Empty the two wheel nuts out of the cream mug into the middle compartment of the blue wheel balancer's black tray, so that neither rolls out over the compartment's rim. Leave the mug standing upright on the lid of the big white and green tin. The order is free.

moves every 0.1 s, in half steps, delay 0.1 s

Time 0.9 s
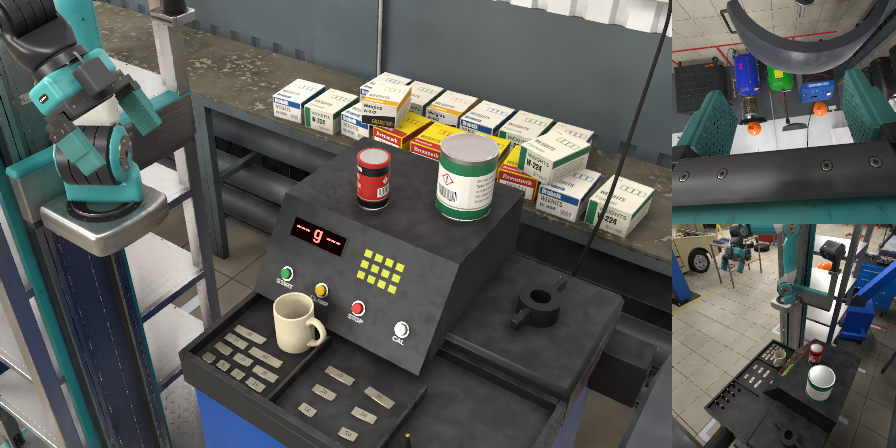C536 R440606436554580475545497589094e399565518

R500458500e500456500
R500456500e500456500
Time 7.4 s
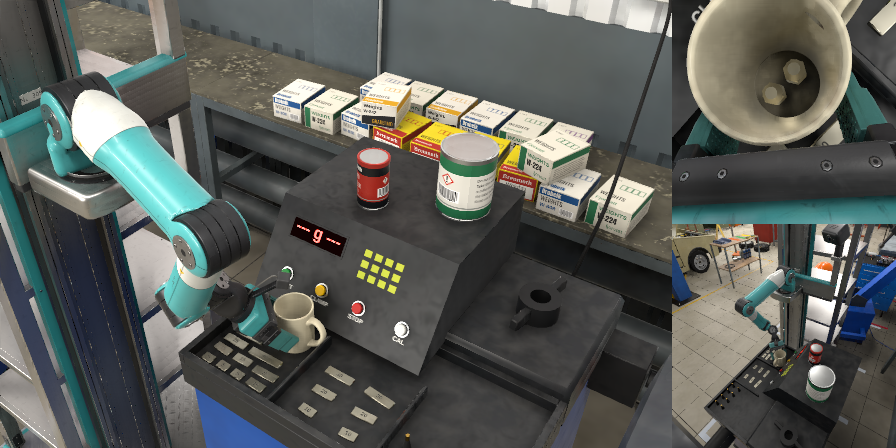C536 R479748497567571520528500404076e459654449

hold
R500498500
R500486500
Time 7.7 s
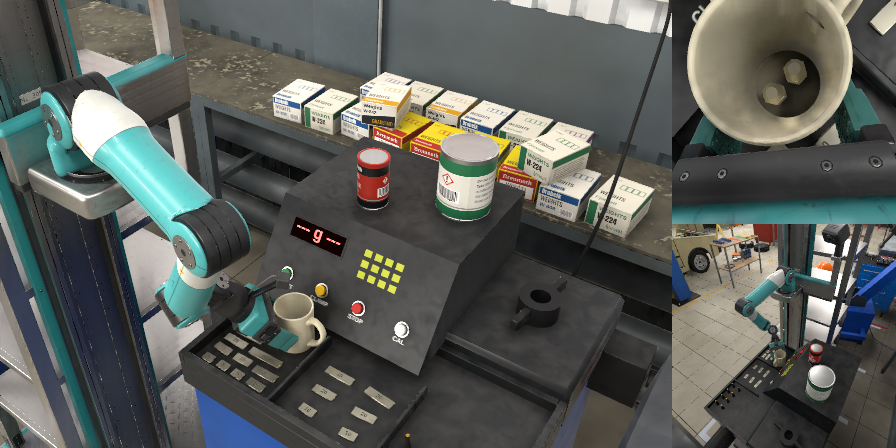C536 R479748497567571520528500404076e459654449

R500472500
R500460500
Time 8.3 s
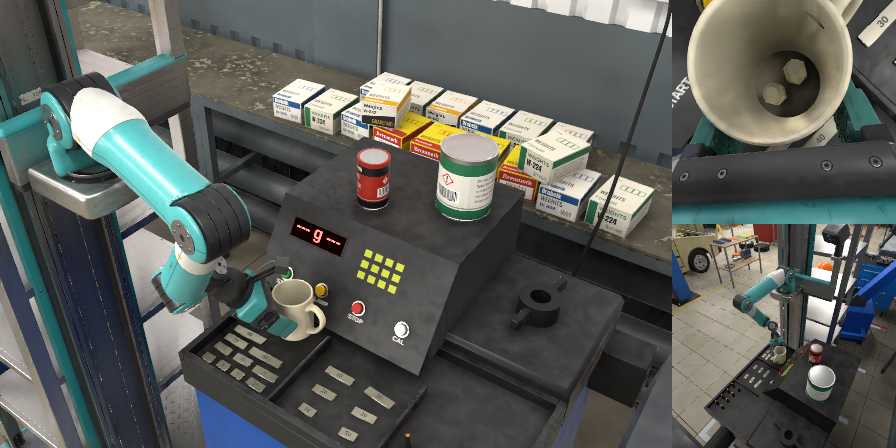C536 R479737497567571520528500404076e460646448

R500492498
hold
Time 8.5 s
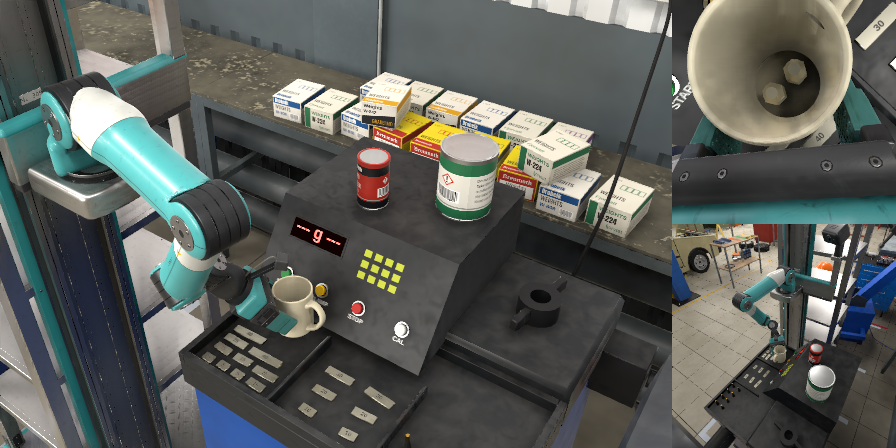C536 R479737496567571520528500404076e460645447

R500498500
R500496500
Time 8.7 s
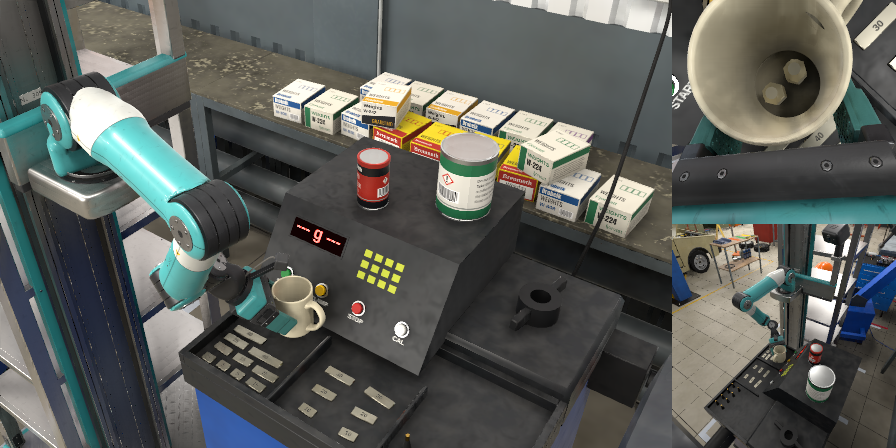C536 R479737496567571520528500404076e459645447

R504488498504506500500
R510478494510516502500
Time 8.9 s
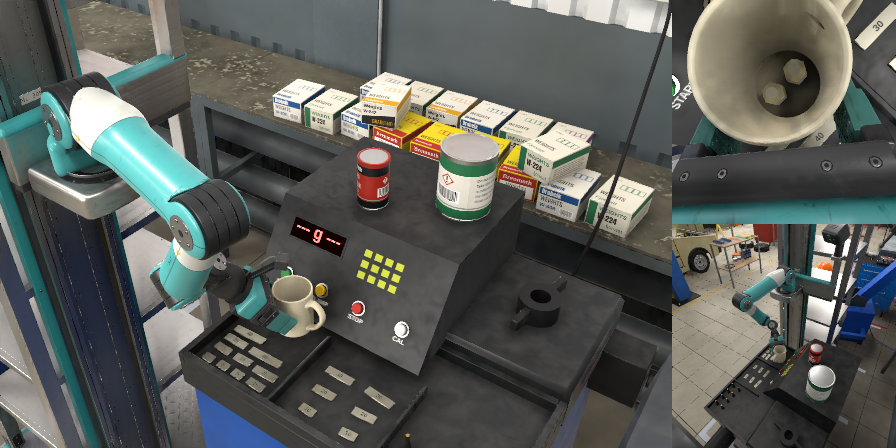C536 R479736496567571519527501404076e460644447

R522470489522530505500
R531466485532542507500
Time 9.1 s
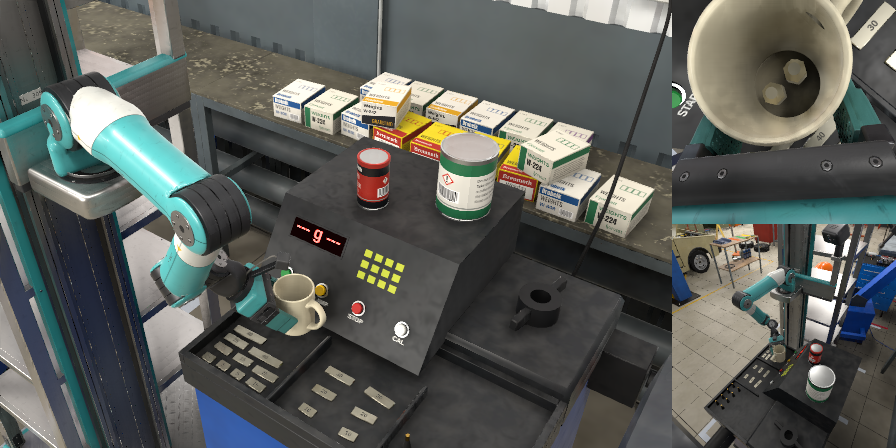C536 R481733495568571518517508402076e461641448

R545466480540554508500
R555466476544560510500
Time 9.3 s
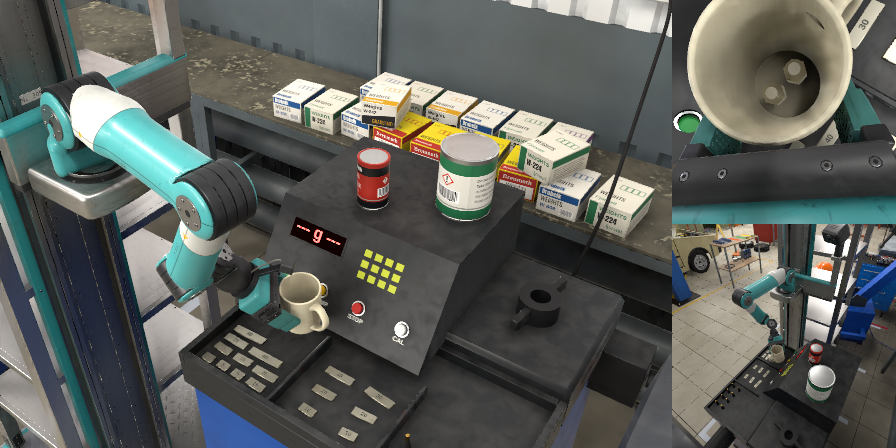C536 R486729492569571514492526404076e464634451

R565464473546564508500
R569464471546564508500
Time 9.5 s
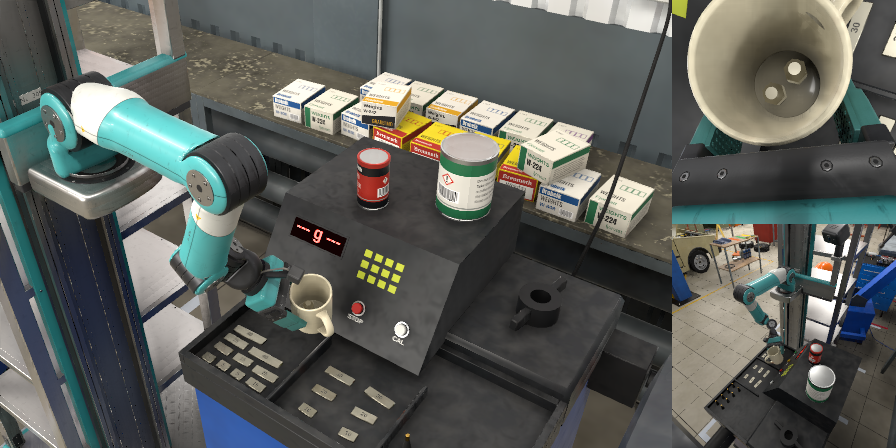C536 R491726490570571511476537410076e468625456

R575466471548564506500
R577468471548564504500
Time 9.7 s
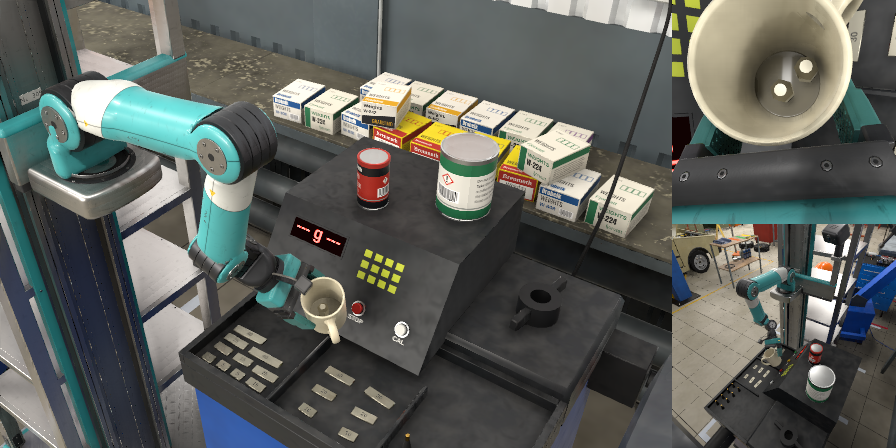C536 R501723486570571506452554431076e471617463

R579472471550566504500
R577476471550566504500
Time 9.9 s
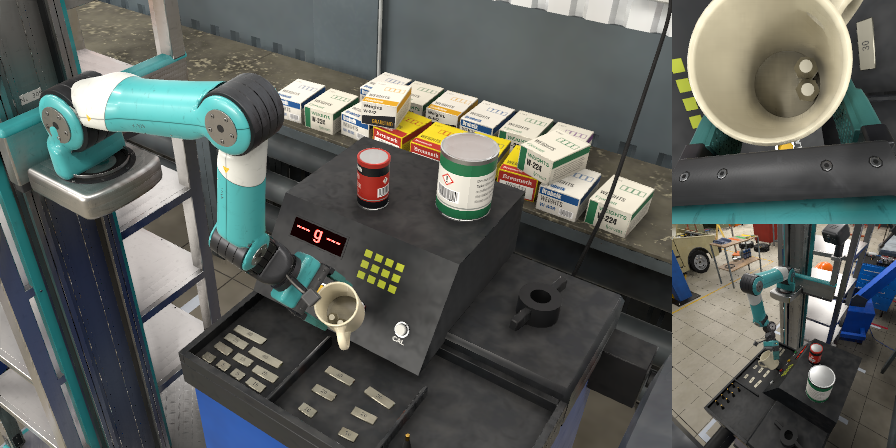C536 R507721483570571504441562448076e473610469

R577480471548566502500
R575484471550566500500
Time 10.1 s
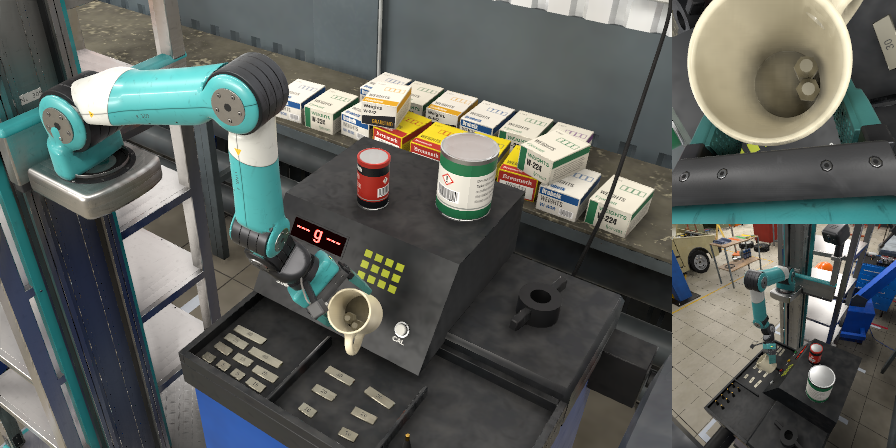C536 R515719480570571500431568474076e474607474

R571490471550568498500
R563494467550568496500
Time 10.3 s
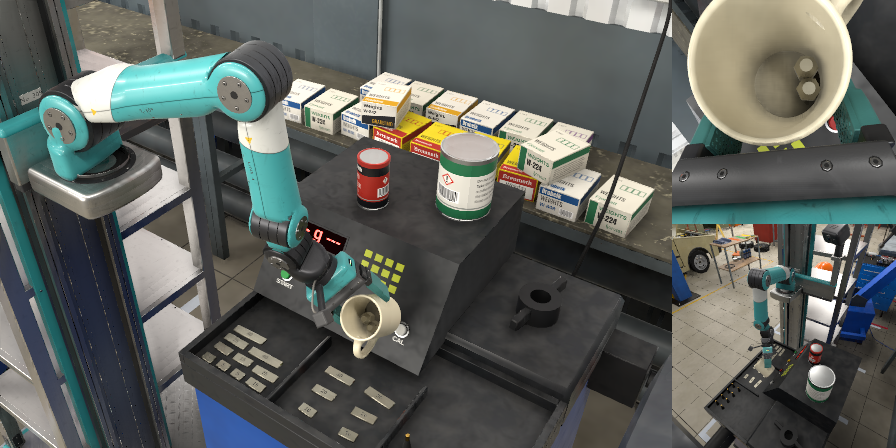C536 R524718476570571494430570511076e475606477

R557502471550566494500
R547512470550566494500
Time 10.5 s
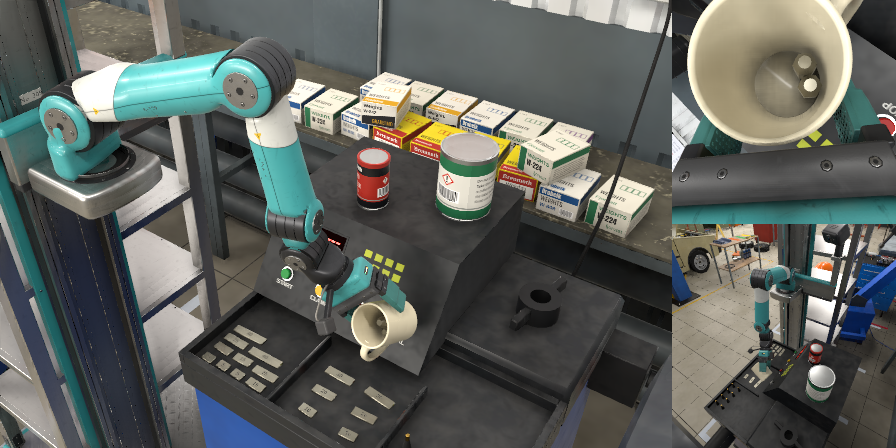C536 R528718473570571491435569533076e476606480

R541522468550566494500
R534528464550566492500
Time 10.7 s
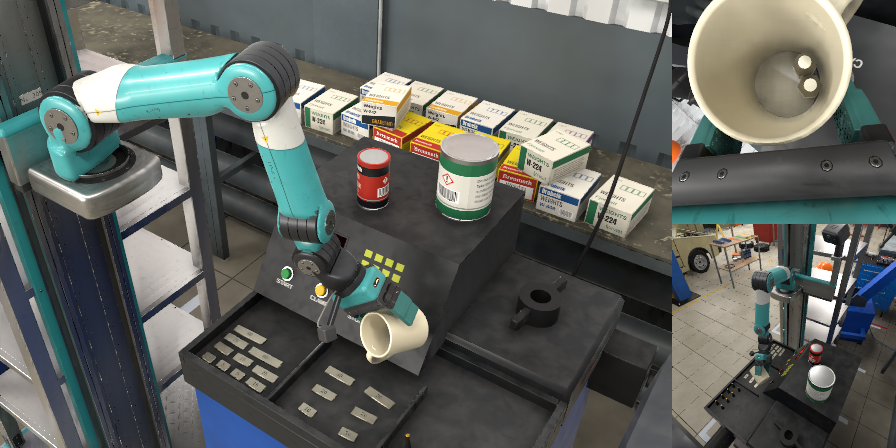C536 R533720470569571487447562558076e478609481

R526532461550564490500
R520534459550562490500
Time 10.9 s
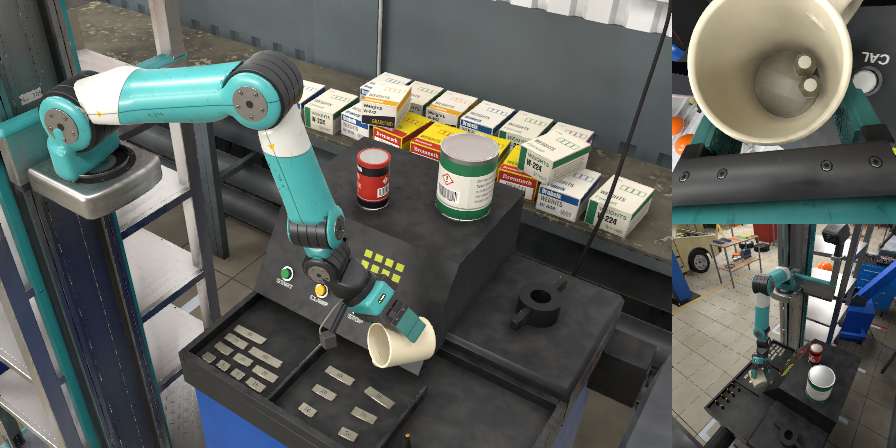C536 R536724465569571483470548582076e479614480

R512532455550558488500
R506530454549556484500
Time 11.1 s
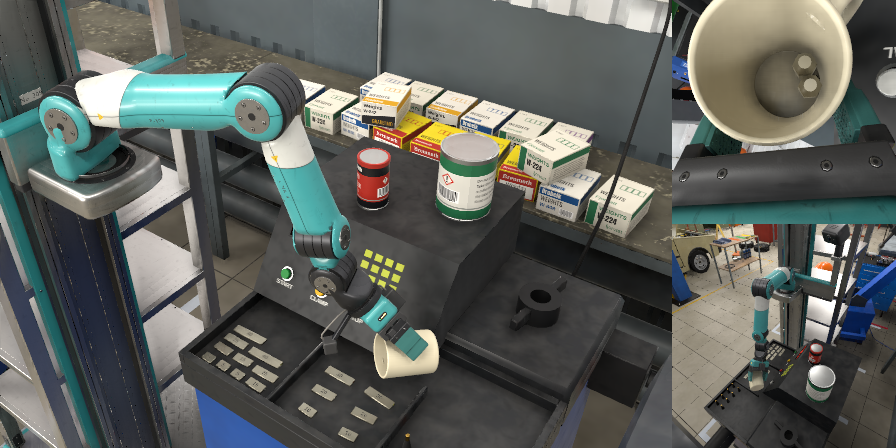C536 R537728460569570482491533594076e479618478

R498526456543550480500
R492526458539546476500
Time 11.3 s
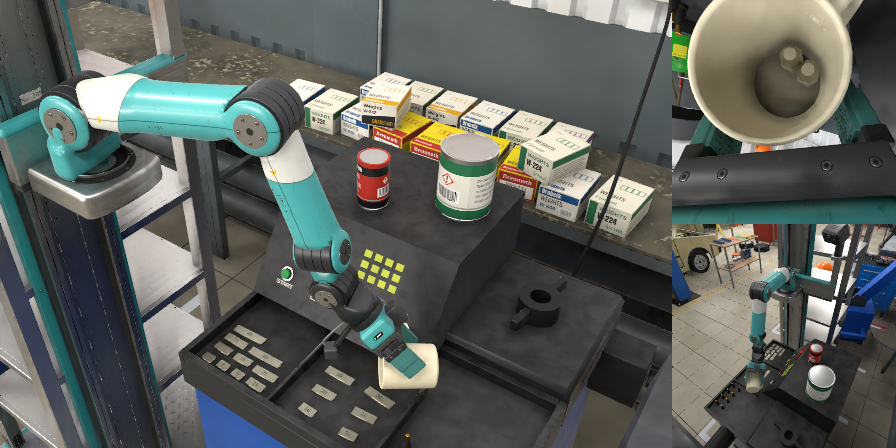C536 R537730457570569480506522597076e478622474

R487524467533536475500
R483522475527528473500
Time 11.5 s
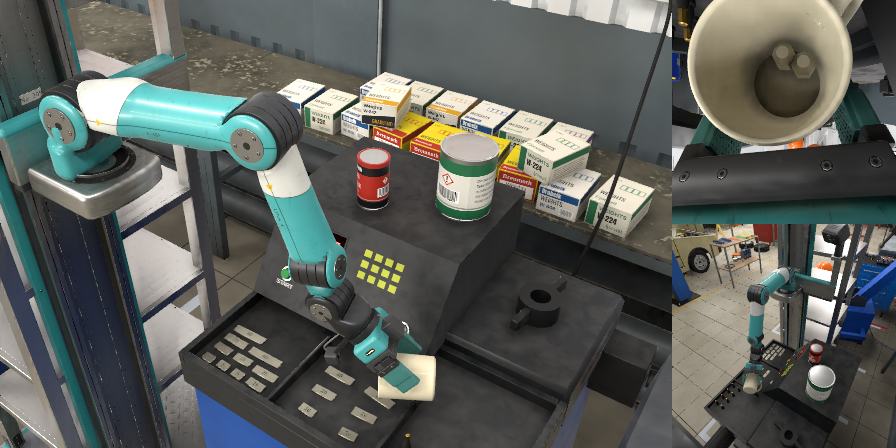C536 R536733453573565478521509597076e477626471

R483514485517518473500
R484510493509510472500
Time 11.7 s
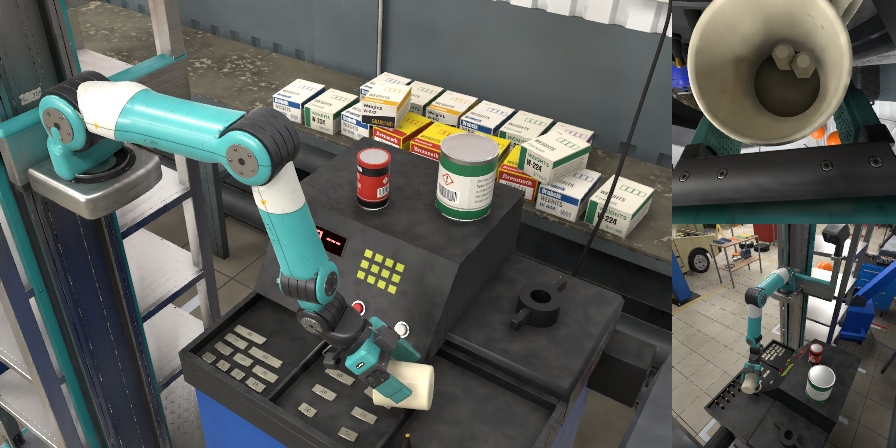C536 R534735451579557477529499596076e476630468

R486508497501504474500
R486506501497502478500
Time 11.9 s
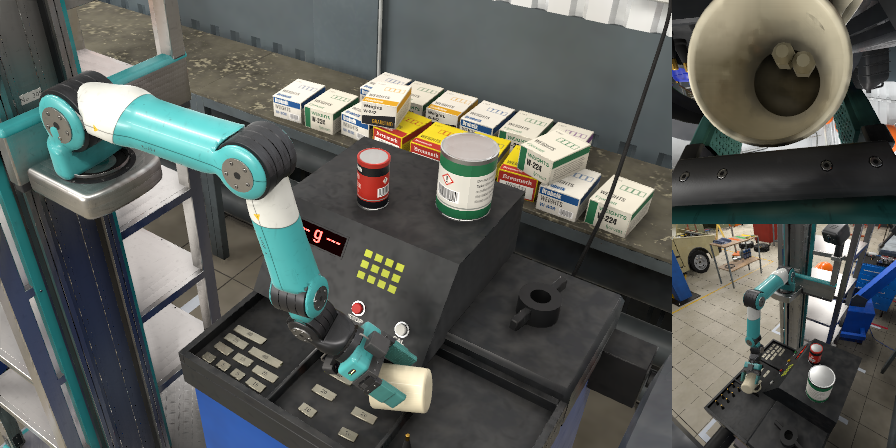C536 R532736451583550475530497595076e475635465

R488502505495500480500
R488500505495500480500
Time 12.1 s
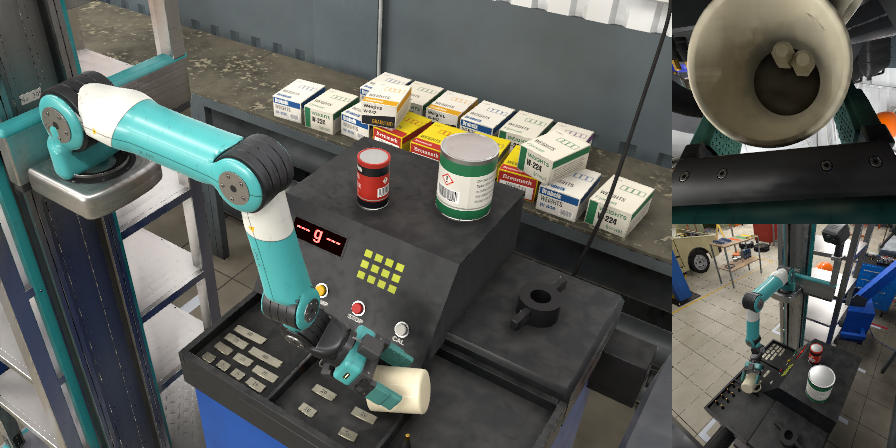C536 R531736451586543474530497595076e473638464

R490500502495500482500
R490498502495500484500
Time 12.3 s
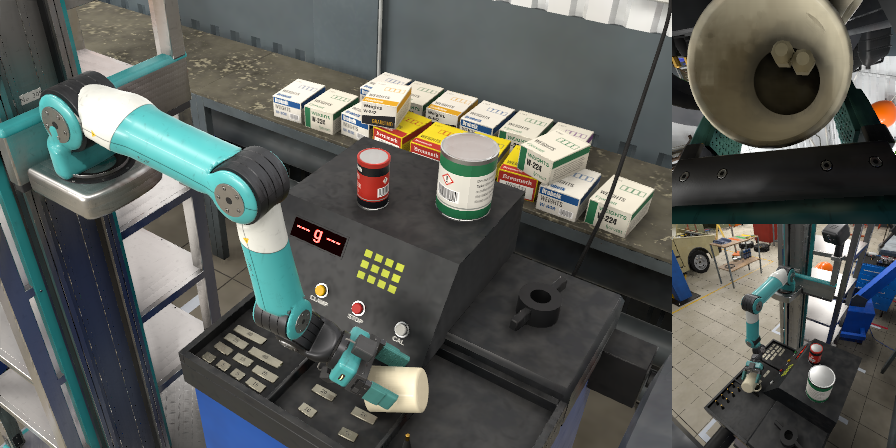C536 R530736452589538474530497595076e472642462

R490496502495500484500
R492494502495500484500
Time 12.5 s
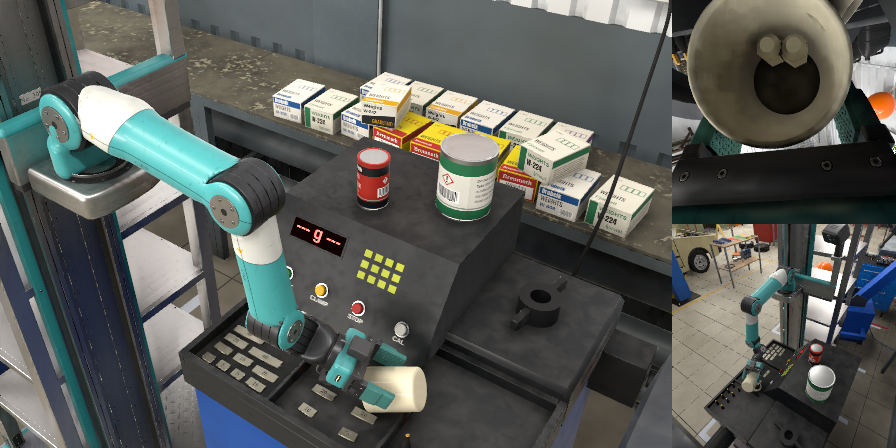C536 R529736452591533473530497595076e470646460

R492498502495498486500
R492498502497498486500
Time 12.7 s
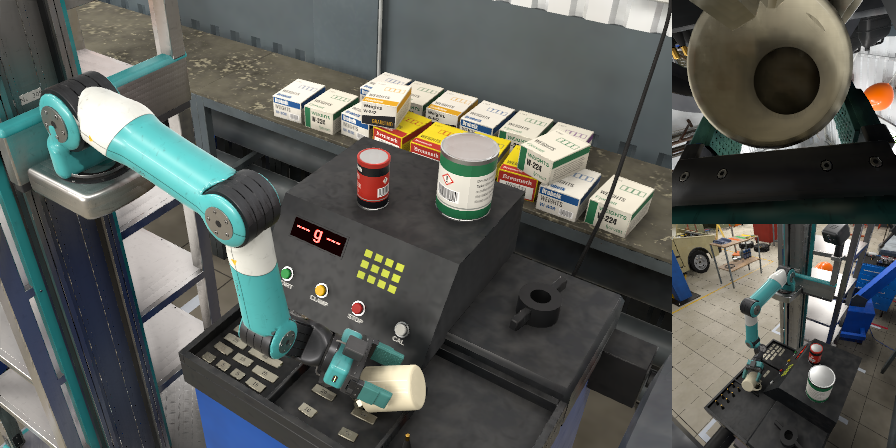C536 R528736452592528473529497596076e468650458

R492496500497500488500
R496496500498500492500
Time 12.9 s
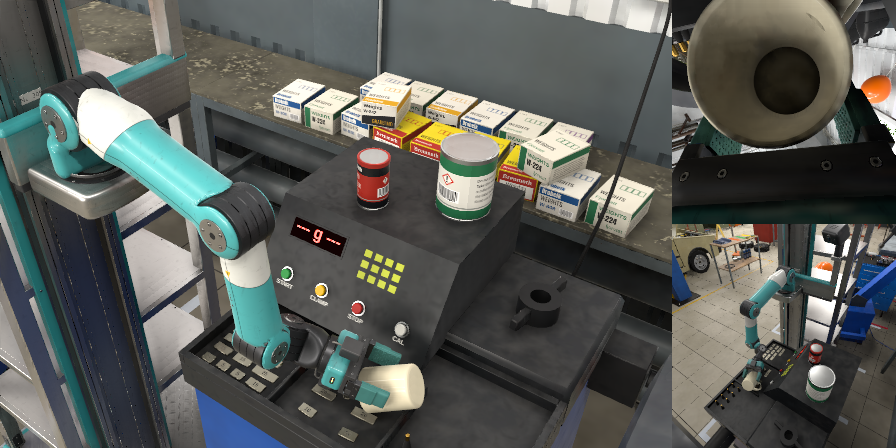C536 R528735452593525472529497596076e466654457

R498498500
R498500500500500498500
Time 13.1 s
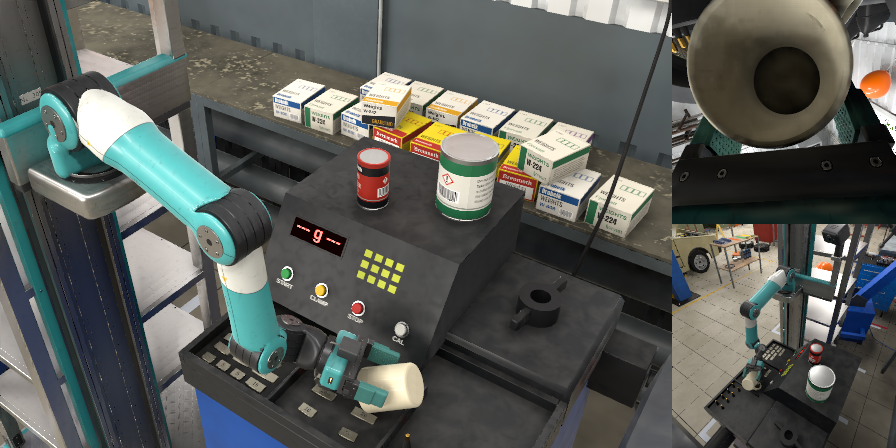C536 R527735452593523473529497596076e465656457

hold
hold
